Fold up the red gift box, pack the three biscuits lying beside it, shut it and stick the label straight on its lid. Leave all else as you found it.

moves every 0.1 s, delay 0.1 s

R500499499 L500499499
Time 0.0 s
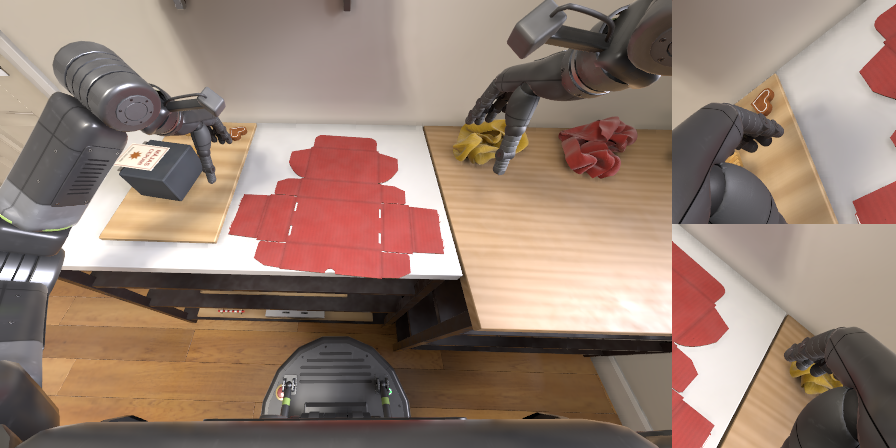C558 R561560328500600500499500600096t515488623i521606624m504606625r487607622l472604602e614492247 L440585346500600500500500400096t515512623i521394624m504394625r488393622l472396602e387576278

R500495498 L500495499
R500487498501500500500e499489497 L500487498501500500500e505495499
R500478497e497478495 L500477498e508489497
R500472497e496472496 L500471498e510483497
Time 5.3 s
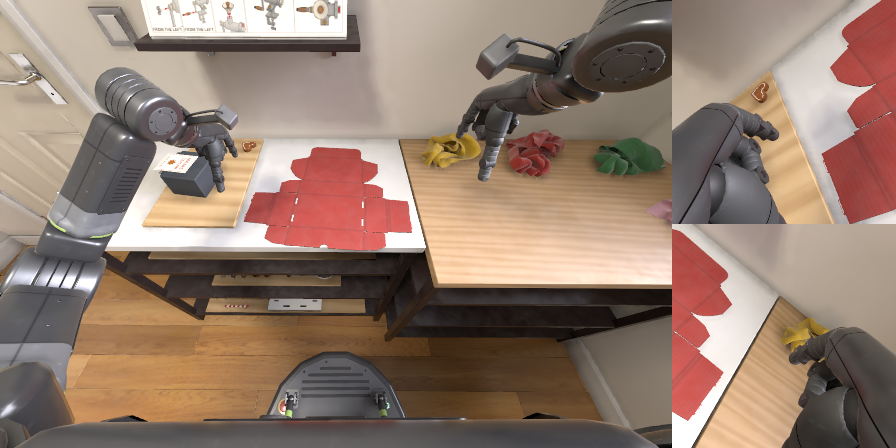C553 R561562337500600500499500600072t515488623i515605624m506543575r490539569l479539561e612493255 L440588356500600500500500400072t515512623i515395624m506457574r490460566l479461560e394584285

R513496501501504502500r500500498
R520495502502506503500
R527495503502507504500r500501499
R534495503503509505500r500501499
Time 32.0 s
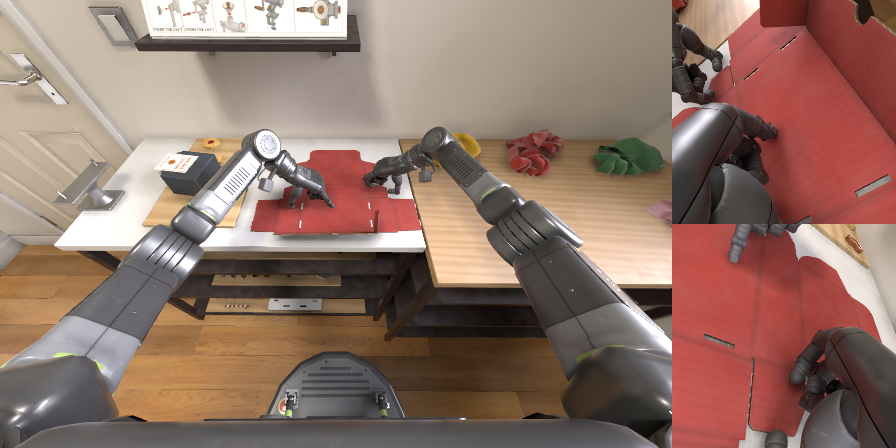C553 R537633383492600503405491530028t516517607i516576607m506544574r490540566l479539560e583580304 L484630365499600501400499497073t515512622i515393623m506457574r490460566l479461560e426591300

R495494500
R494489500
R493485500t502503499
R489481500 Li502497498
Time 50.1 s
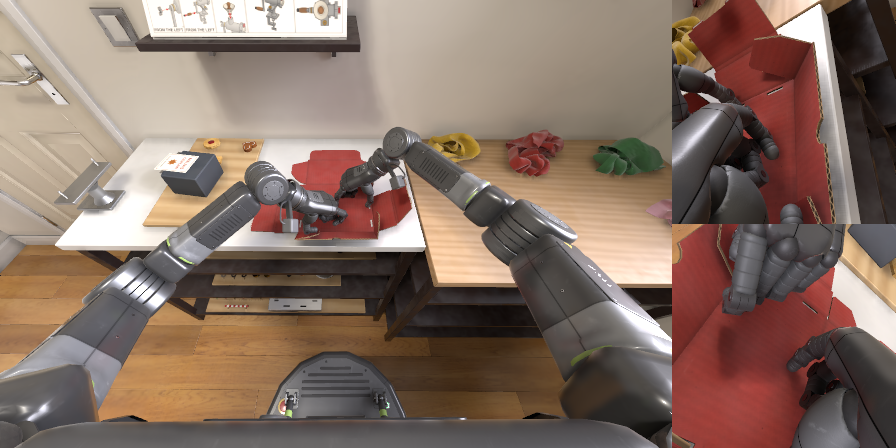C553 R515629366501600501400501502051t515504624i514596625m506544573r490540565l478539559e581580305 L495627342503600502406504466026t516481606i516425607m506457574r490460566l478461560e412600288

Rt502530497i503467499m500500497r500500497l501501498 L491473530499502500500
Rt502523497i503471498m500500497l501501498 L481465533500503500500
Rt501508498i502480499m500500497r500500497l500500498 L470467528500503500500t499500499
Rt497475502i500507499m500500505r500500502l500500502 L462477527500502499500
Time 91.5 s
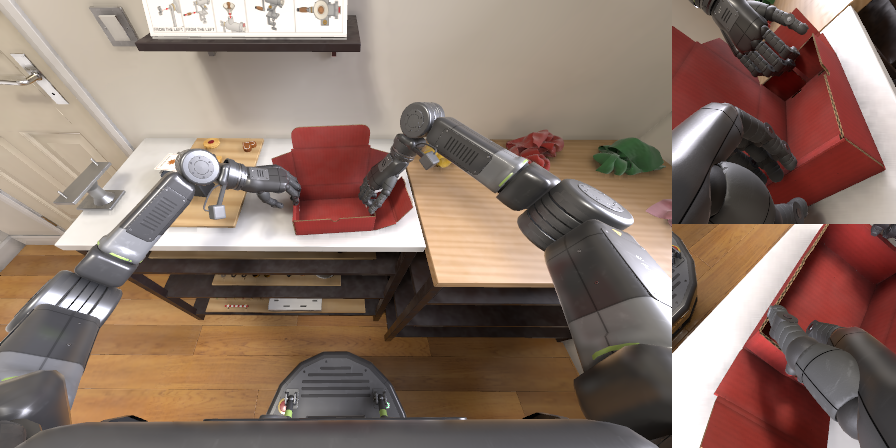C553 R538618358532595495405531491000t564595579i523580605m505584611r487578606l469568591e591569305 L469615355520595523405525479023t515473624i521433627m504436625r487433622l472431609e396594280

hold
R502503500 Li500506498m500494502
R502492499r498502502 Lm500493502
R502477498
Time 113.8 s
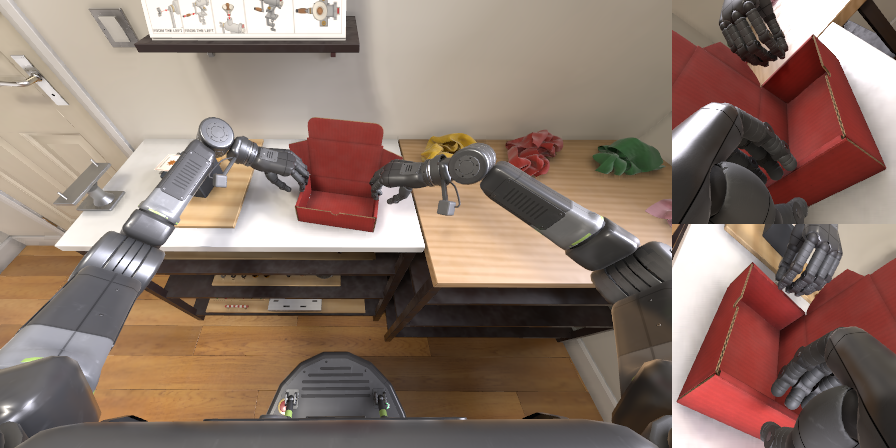C553 R534612356483596524408476531020t515527625i521565625m504561623r488567622l473569609e615579283 L473614368526595516404526505024t515473624i521434626m504434625r487433622l472431609e411589295

R501511500 Li500507498
R500514500
R501515501
R502518500e501503498
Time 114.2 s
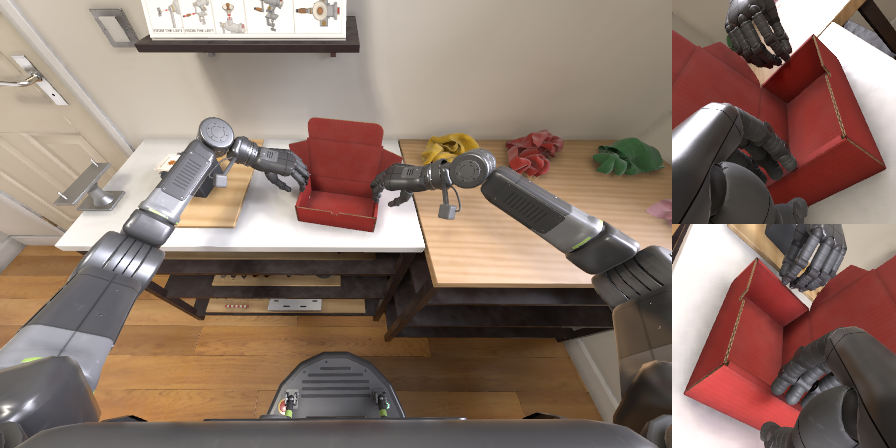C553 R534615356482595525408475531024t515527625i521567626m504566625r488567622l473569609e616580281 L473614368526595516403526505024t515473624i521434625m504434625r487433622l472431609e411589295

R502521500i500499500
R502521500 Li500507499
R503521500
Ri500498500
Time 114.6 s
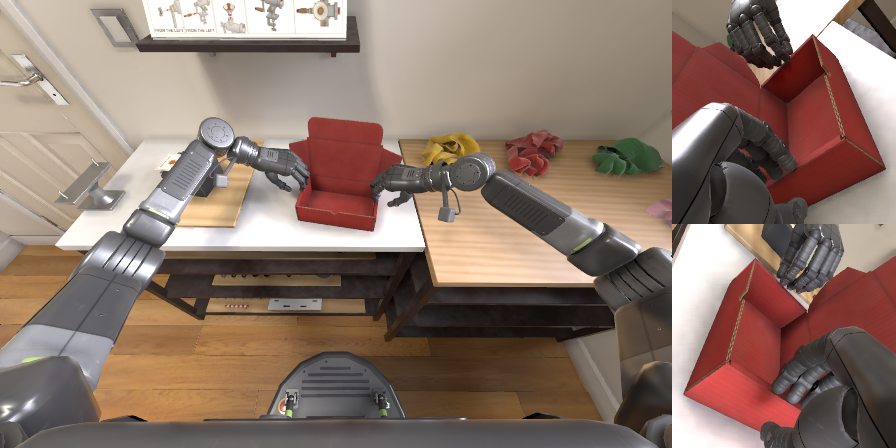C553 R534615357481594527409473530025t515527625i521567625m504567624r488567622l473569609e617580281 L473614369526595517403525505024t515473624i520434625m504434625r487433622l472431609e411589296

R503519500m501499502
R502513500
R501507500
R500507500i500497500
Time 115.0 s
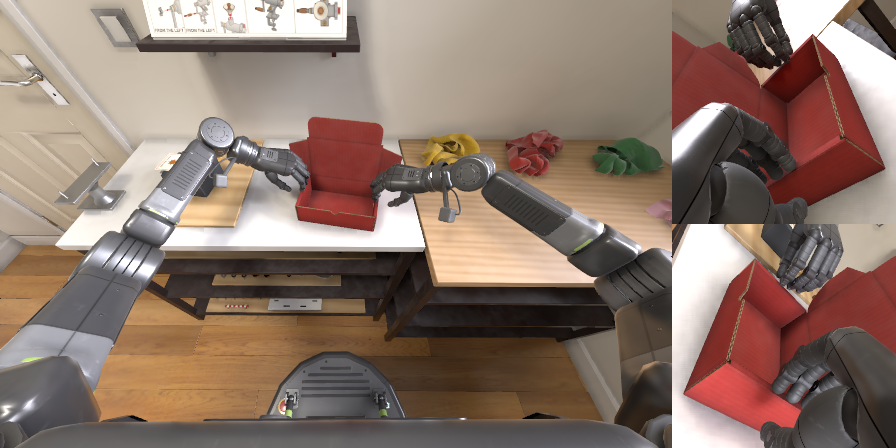C553 R535615357481595526409473530025t515527625i521567625m504567624r488567622l473569609e617580281 L473614369526595517403526505024t515473624i520433625m504434625r487433622l472431609e411589296

R500507500m501498502 Li501507499
hold
hold
Ri500498499m500499501
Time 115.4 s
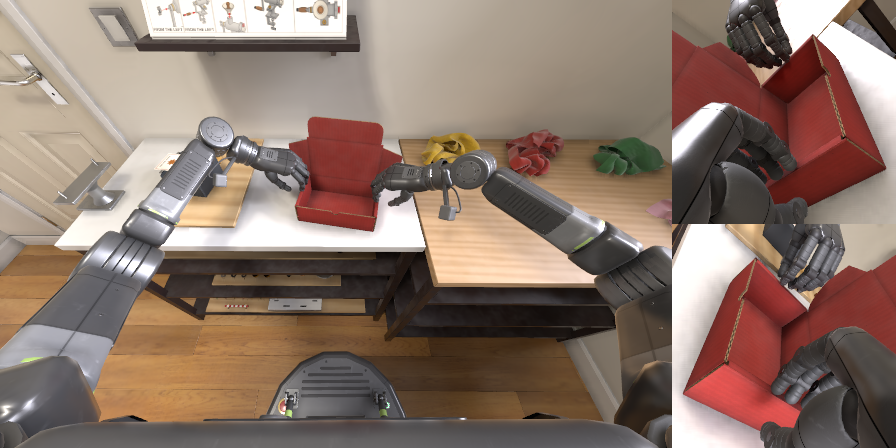C553 R535614356482595525408474531024t515527625i521566626m504566626r488567622l473569609e616579281 L473614368526595517403526505024t515473624i521434626m504434625r487433622l472431609e411589295

R501498500 L498502500e497495501
R501481500 L498483500
R505469493497504499500t500495500i500502499m500504500r500505500l499504500 L494473494499496502500t500506500i500501499m500494500r500495500l500494500
R513471480495511499500t500492500i500508500m500509499r500508500l499508500 L489475483498489502500t500511500i500486500m500488500r500489500l500489500
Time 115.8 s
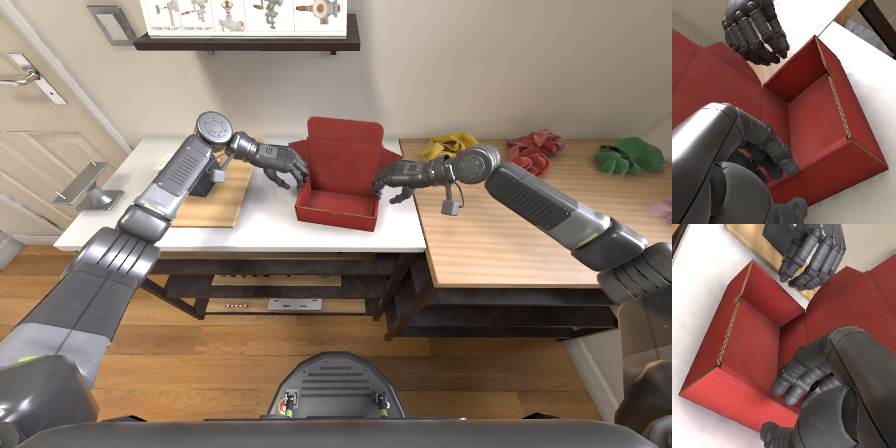C553 R535608354484596523409476533024t515527625i521565625m504566627r488568622l473570609e618576280 L472609367524596516403524503023t515474624i521439625m504433625r487432622l472430609e408586294

R521480469494517499500i500509501l500507500 L484486472496483502500t500516500i500479501m500484500r500485500l500484500
R523485467493519499500 L483490470496482501500t500517500i500477501m500483500r500483500l501486500
R523486469492519500500 L483492472496482500500t500518500i500480500m500483500r500484500l501487499
R522487470492519500500 L483493474495482500500t500518500i500483500m500483500r500483499l500488497
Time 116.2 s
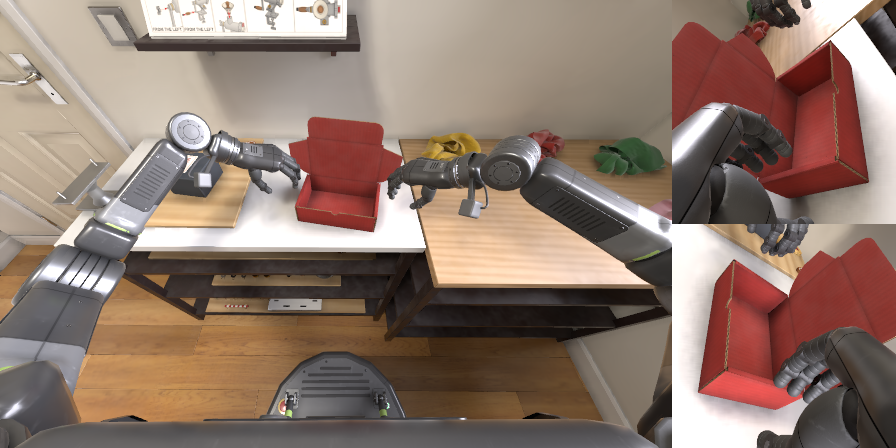C553 R544602344489598519418481554039t515520625i521574626m504574626r488575622l473577609e625571273 L466604358518597516404521481061t515491624i521415626m504415625r487414622l473412609e398587287

R523486470492519500500 L483493474495482501500t501518499i499486500m500482500r500486499l499486494
R523486469492519500500 L483492473495481501500t501512498i499491499r500487499
R518489475493515500500 L483491472495481501500i500493499
R509494486 L482491472495481501500l500497498
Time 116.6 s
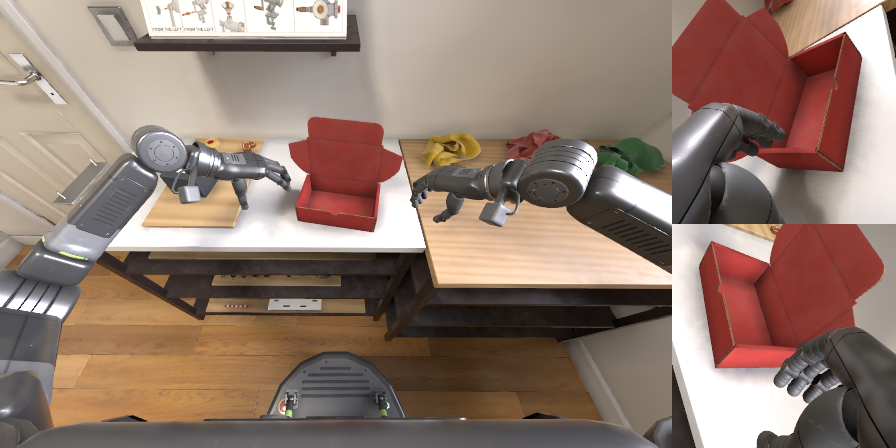C553 R554596331493599510437488577040t515520625i521574626m504574626r488575622l473577609e634562260 L458601346513598514414518452096t515511623i521397625m504395625r487395621l472397603e384585273

L483492474495482501500
L483493474495482501500i500499500
L483492474495482501500
L483492473495481501500
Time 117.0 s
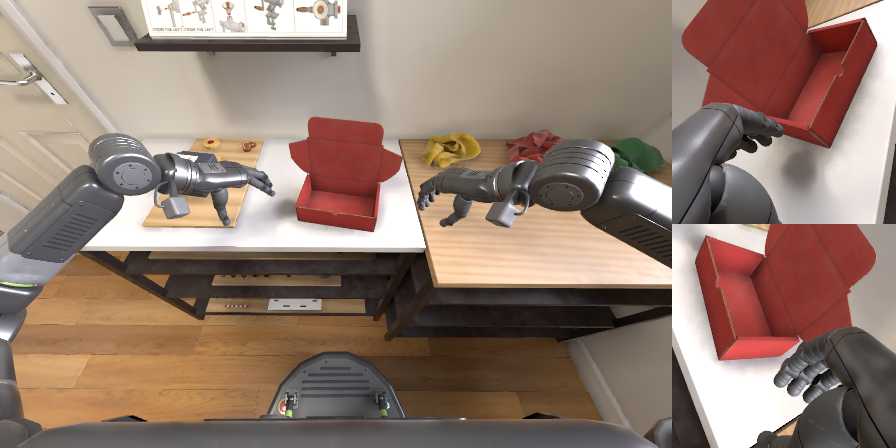C553 R555596330493599508438489578040t515520625i521574626m504574626r488575622l473577609e634562259 L450598334508599510430513430096t515512623i521394624m504394625r487394621l473399604e376579263

L487493479496486500500
L493497489498493500500
hold
hold
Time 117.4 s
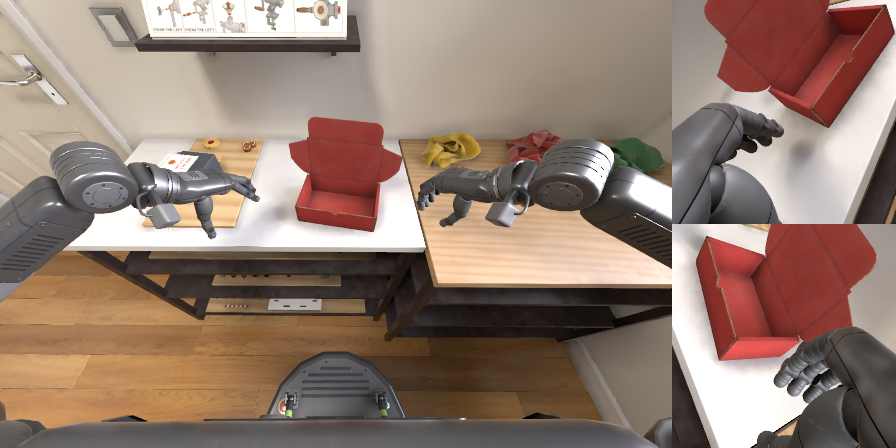C553 R555596330493599508438489578040t515520625i521574626m504574626r488575622l473577609e634562259 L447596329507599508439510421096t516512623i521394624m504394625r487394621l473399604e372575258

hold
hold
hold
B500503496
B502512486
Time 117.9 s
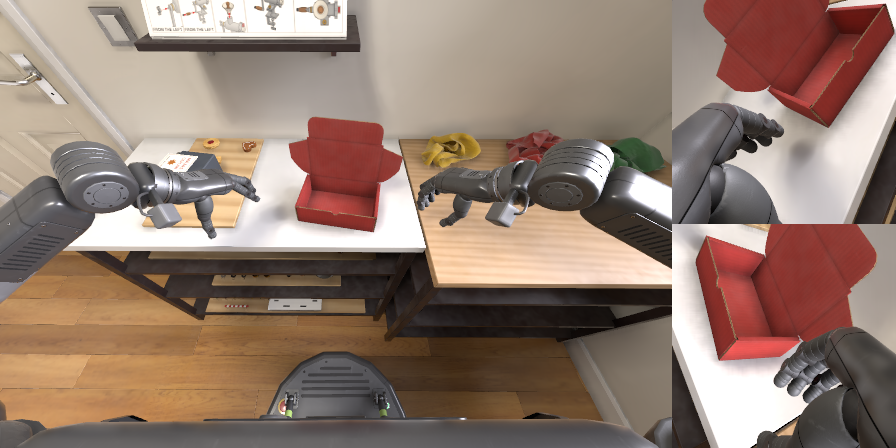C553 R555596330493599508438489578040t515520625i521574626m504574626r488575622l473577609e634562259 L447596329507599508439510421096t516512623i521394624m504394625r487394621l473399604e373575258

B504525471
B507538457
B509549445
B511556436
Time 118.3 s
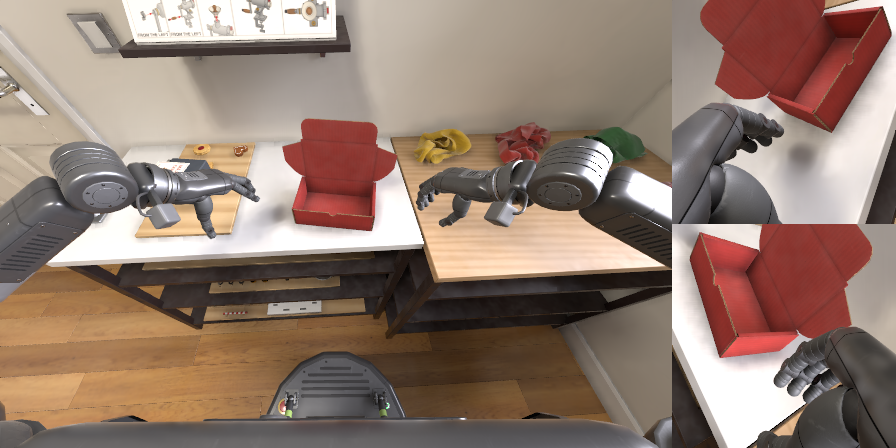C553 R554596330493599508438489578040t515520625i521574626m504574626r488575622l473577609e632562260 L446596329506599508439510421096t516512623i521394624m504394625r487394621l473398604e370575258

B511559432
B512559431
B512557433
B511552440
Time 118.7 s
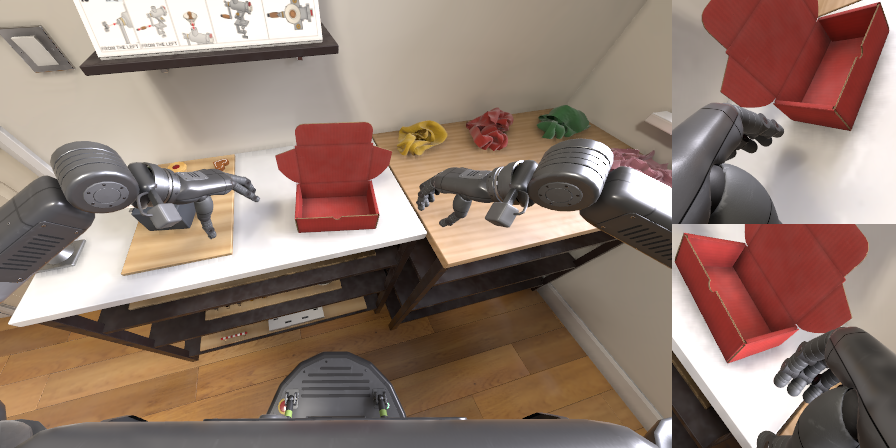C553 R555596330493599509438489578040t515520625i521574626m504574626r488575622l473577609e632562257 L447596329507599508439510421096t516512623i521394624m504394625r487394621l473398604e371575262

B508544450
L501499500 B505532463
B503519478
hold
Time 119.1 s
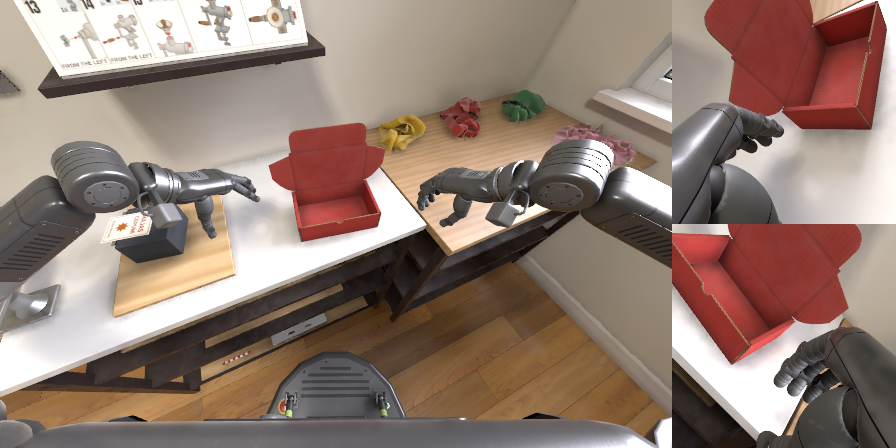C553 R555596330494599508438489578040t515520625i521574626m504574626r488575622l473577609e636562259 L448597329507599507439510421096t516512623i521394624m504394625r487394621l473398603e375575258

hold
hold
hold
hold
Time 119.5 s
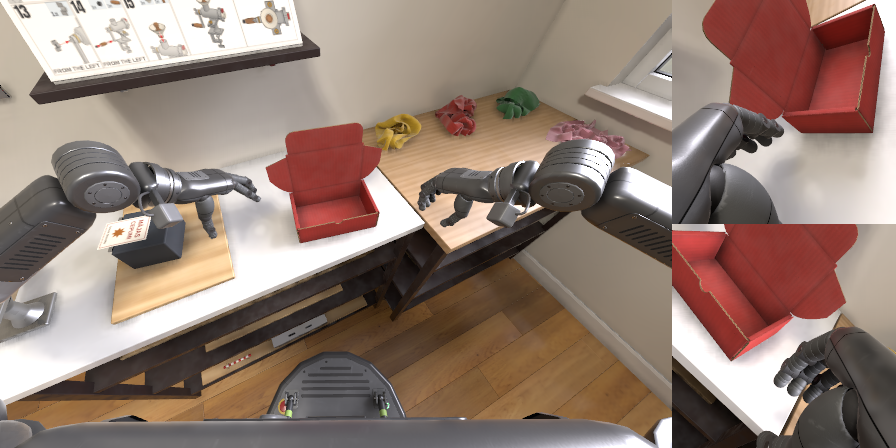C553 R555596330493599508438489578040t515520625i521574626m504574626r488575622l473577609e634562259 L447596329507599508439510421096t516512623i521394624m504394625r487394621l473398603e372575259

hold
hold
hold
hold
